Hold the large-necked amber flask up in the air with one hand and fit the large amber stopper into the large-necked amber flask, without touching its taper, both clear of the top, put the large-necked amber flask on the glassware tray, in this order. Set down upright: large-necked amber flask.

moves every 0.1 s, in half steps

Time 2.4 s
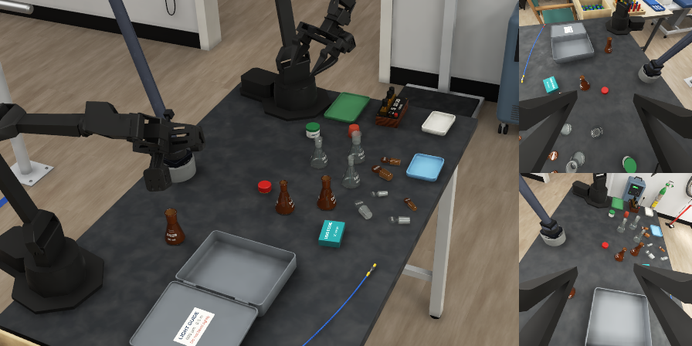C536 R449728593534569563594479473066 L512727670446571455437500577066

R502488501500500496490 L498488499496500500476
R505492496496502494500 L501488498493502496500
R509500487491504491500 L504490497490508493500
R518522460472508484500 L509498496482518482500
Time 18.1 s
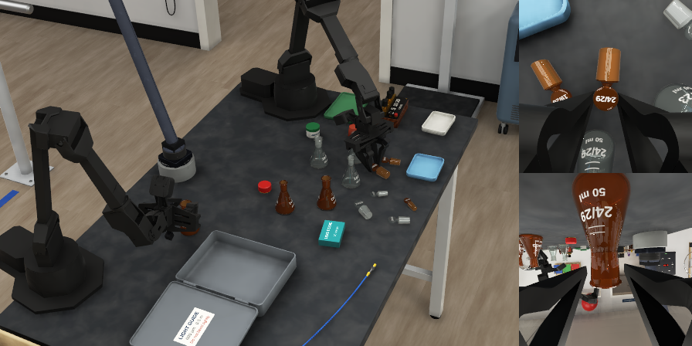C536 R440782615534530589407500536044 L557799664508599491423500437025

R500516491
R501514489
R502510492
R501504494
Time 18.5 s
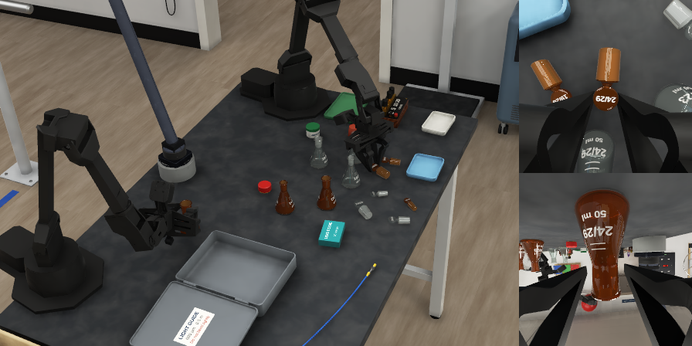C536 R440785614534530589407500536044 L557799664508599491423500437025

hold
hold
hold
R502496496501502498460
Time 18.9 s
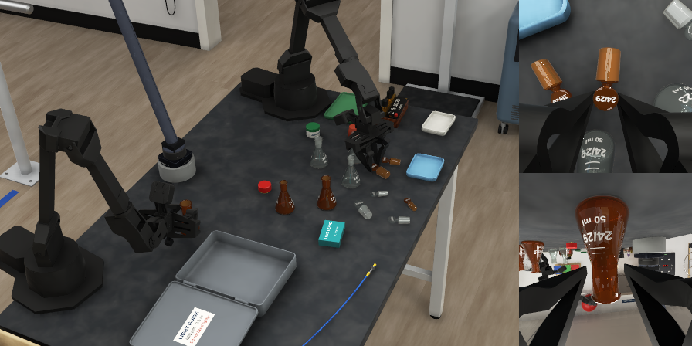C536 R440786614534530589407500536044 L557799664508599491423500437025

R502496496501502498460
R504496497501502498460
R504496497501502498467
hold
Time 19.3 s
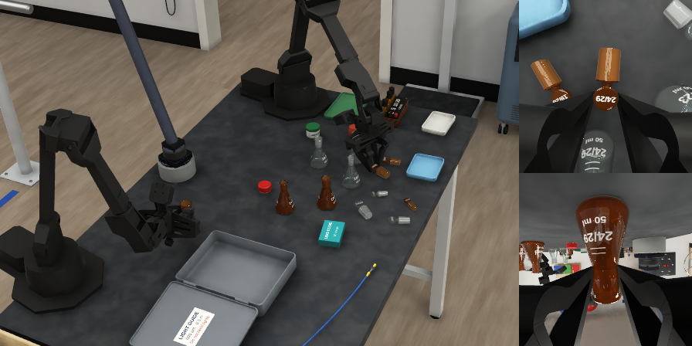C536 R440786614534530589407499536024 L557799664508599491423500437025

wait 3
R504490497 L505486498
R504480497 L505474498
R504458497 L507448499
R504432497 L506418496496498498500
R505412498500500496500 L504382488489494499500
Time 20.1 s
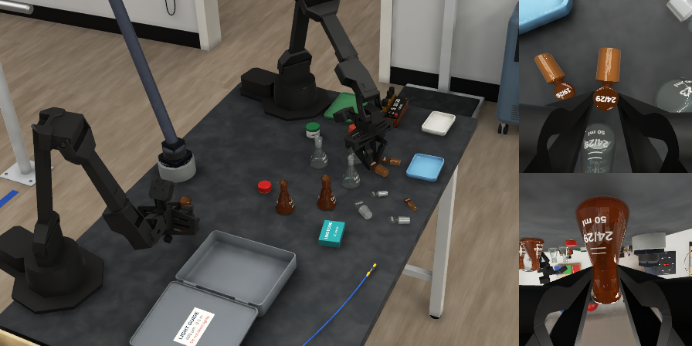C536 R440782614534530589407498537024 L556797666506600494423501437025

R510404503499498493500 L493356483481486502500
R526406515497496492500 L467346481470472514500
R544414533496494491500 L438340477459456528500
R562428559496492491500 L408338473450444544500
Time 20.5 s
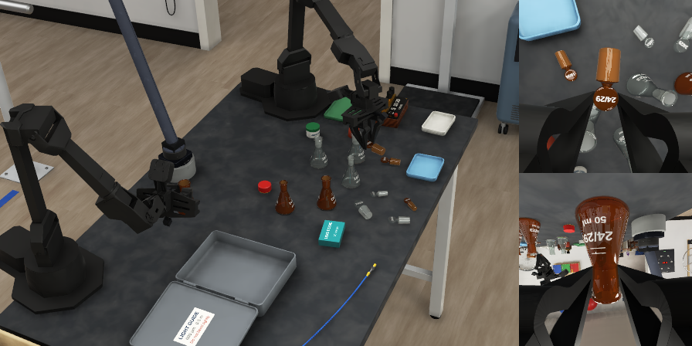C536 R442770615534531589407498536024 L551778664500599485431489428025

R576440579496490491500 L387338471448436559500
R584448590496492491500 L370348474450434571500
R590454596 L362354476456438581500
R596454598501500494500 L356360478464444587500
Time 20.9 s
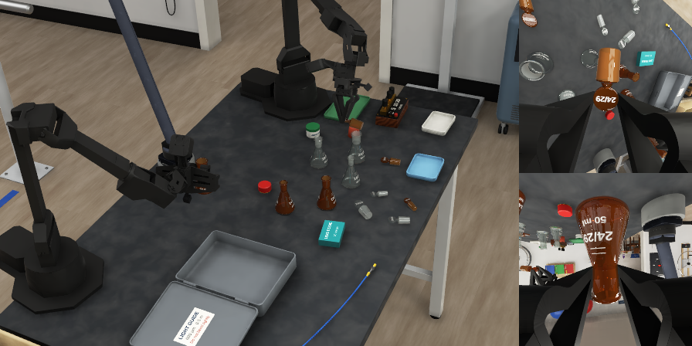C536 R453763627530533590405501532024 L533756660478588457472452417025

R597452599503504495500 L353364481472452594500
R597450599505506496500 L352370483481460598500
R594448597506508496500 L351378484488466602500
R588448592509508496500 L350386486499474607500
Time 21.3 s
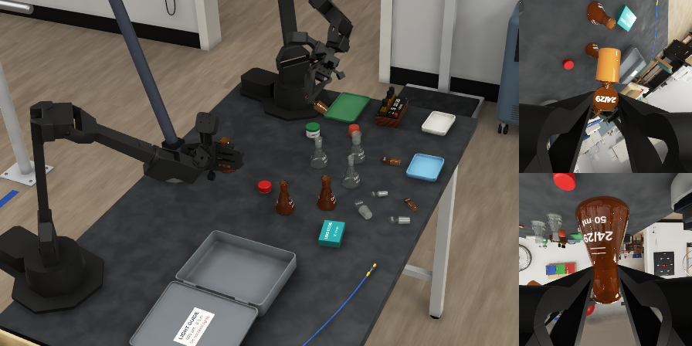C536 R468759642532533589406501534024 L511739657451563440523443421025

R579452583509510496500 L352392487507480609500
R561458565 L357404485516486609500
R544462545506506496500 L366416485521492603500
R527468527 L387442487521498587500
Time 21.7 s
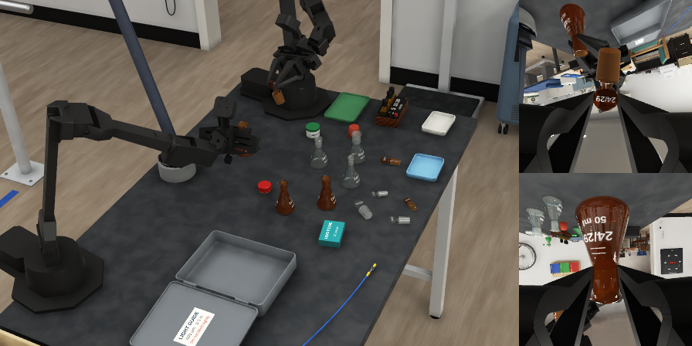C536 R478755652536530588407500538024 L489725654429533438557475422025

L412474484517500567500
R509474509 L441502483512500542500
L463518485508500524500
L479520489
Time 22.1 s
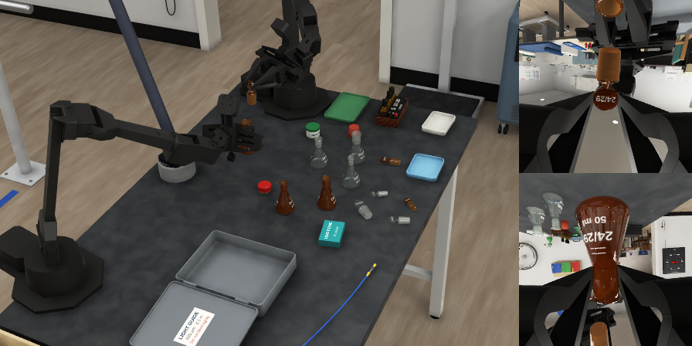C536 R479755653537530588408500539024 L477725651422517440561499421025

L486514493
hold
hold
hold
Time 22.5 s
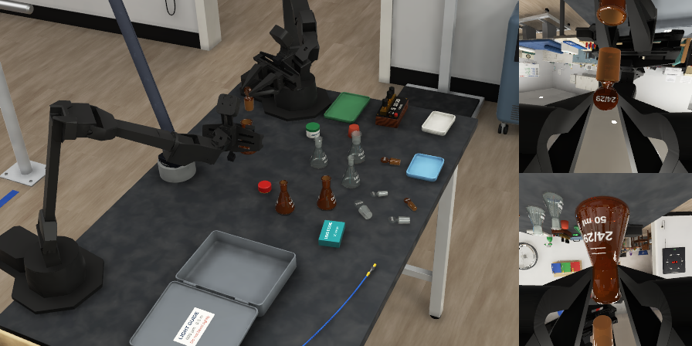C536 R479755653537530588408500539024 L476727650422516440561501421025

hold
L493496501
L489500499
L483508498497500501500
L479512496
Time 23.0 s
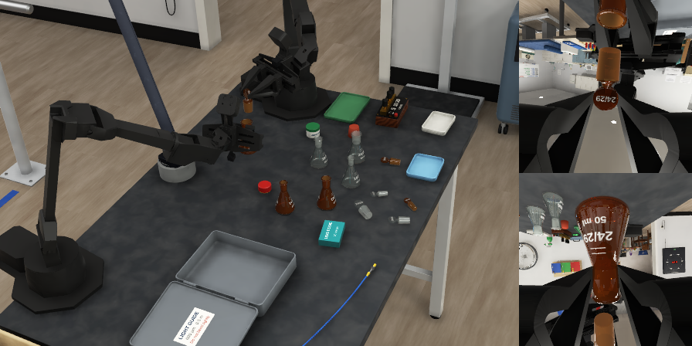C536 R479755653537530588408500539024 L475729650422516440561501421025

L480514494
L487514495497500501500
L492510498
L494506499
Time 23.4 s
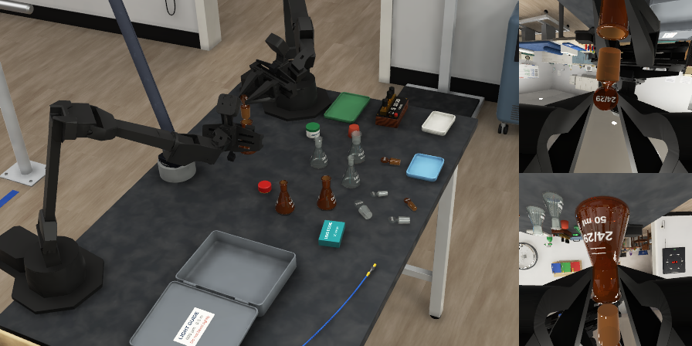C536 R479755653537530588408500539024 L474732649422516440561500421025

hold
hold
L495494502
hold
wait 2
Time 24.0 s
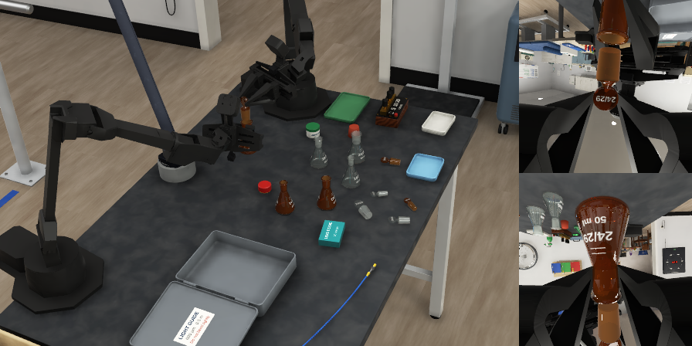C536 R479755653537530588408500539024 L473733649422517440561500421025

L500492500496500503500
L503494499
L506498501495500502500
L509500500
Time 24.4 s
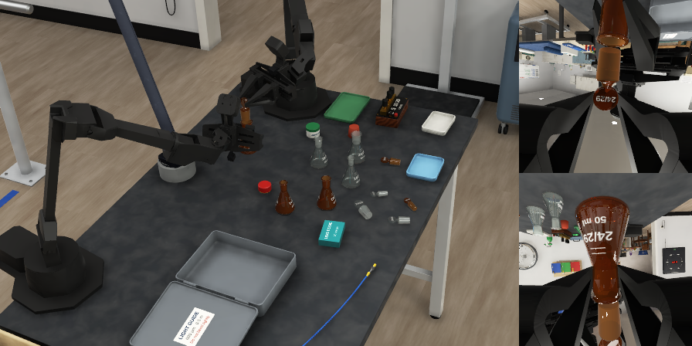C536 R479755653537530588408500539024 L473734650422516440561500421025

L507504499
L504508500
L500512500
L499518502
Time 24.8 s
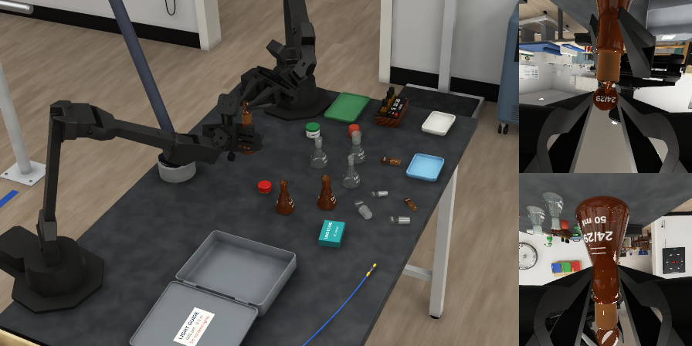C536 R479755653537530588408500539024 L474737650422516439561499421025

L497520501
L497522501
L496518500
R503474508 L496516500
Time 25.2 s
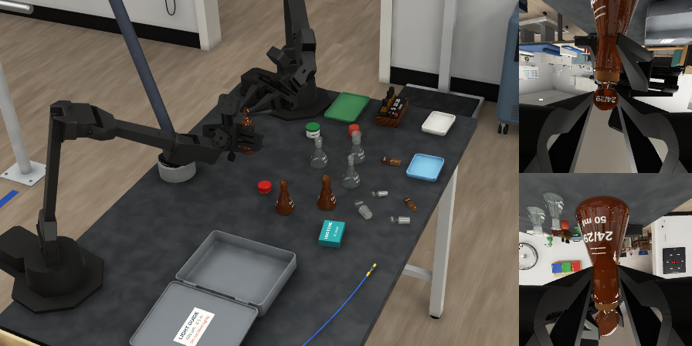C536 R480755653537530588408500539024 L474741650422516439561499421025

R503468508 L496516500
R503460508 L497518501
R504452506 L497520501
R504444506 L497524501
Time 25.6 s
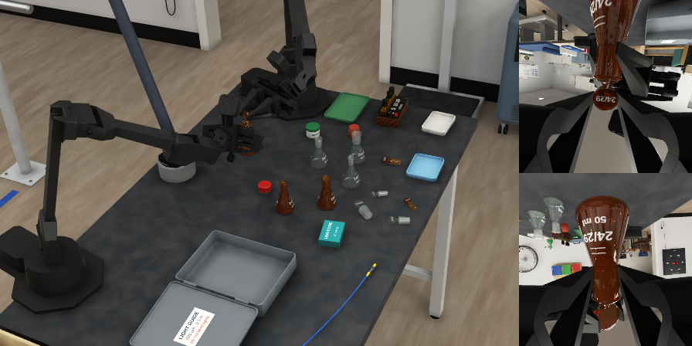C536 R479756653536532587408498539024 L474743649422514439561499421025

R505436507 L499526502
R507430508 L499528502
hold
R508426511 L499522502
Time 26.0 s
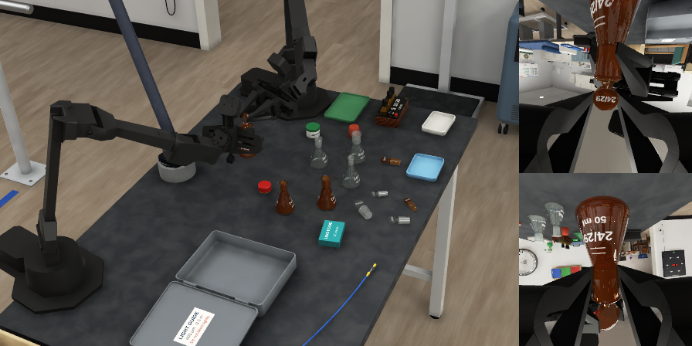C536 R479757653536535587408498539024 L474744649422512439561498421025

R507432513 L498512504
R507440513 L498502504
R507450513 L500490504
R505462512 L498482504
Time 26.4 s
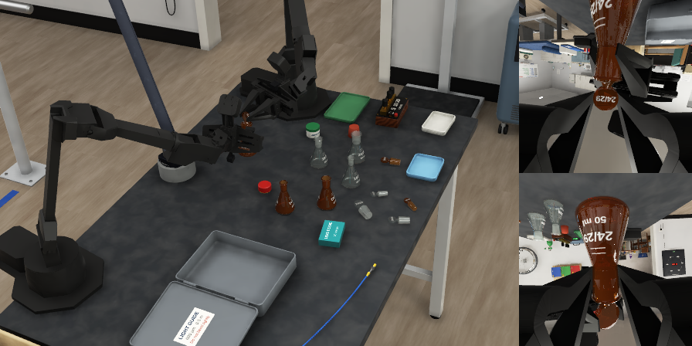C536 R479756653536533587408498539024 L474744650422513439562499421025

R505472507 L499476502
R504478505 L498472499
R504476505 L498476499
R503474504 L499482497
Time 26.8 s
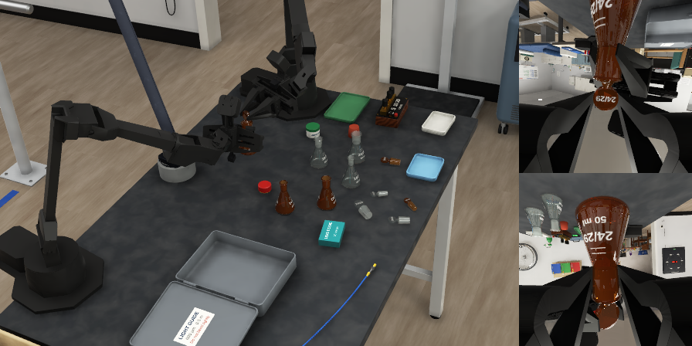C536 R479756654537530588408499539024 L474743650422516439561500421025

R504474502
hold
hold
L498482499495500502522
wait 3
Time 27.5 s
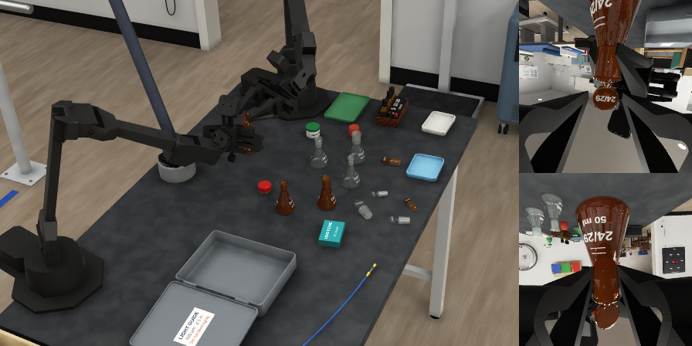C536 R479756654537530588408499539024 L474743650422516439562500421044

hold
hold
L500482500495500502508
L504482505
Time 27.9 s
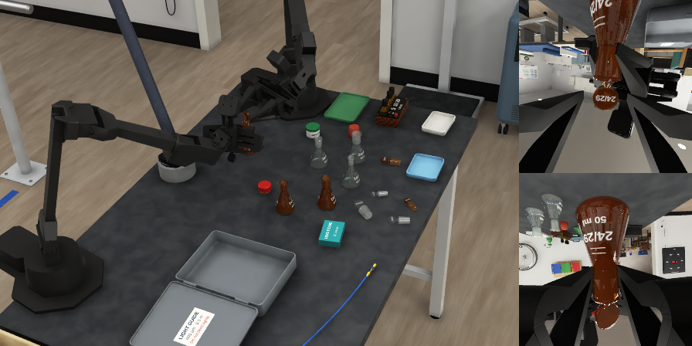C536 R479756654537530588408499539024 L474743650422516439561500421055

L516480513
L533478524496500500500
R500476504503498495500 L545478534496502498500
R495482506503496495500 L544484541498504495500
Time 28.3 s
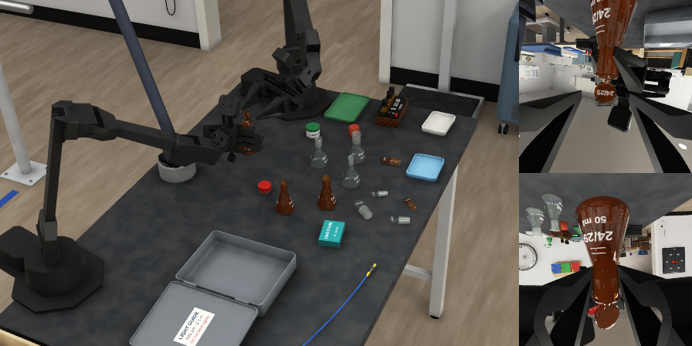C536 R479756654537530588408499539024 L478743653422516440561500421055

R479494510501488494500 L526506540505510487500
R457514514501478494500 L501534534512518477500
R435538516498470495500 L474562525517526466500
R423556519500464496500 L456582516519532458500
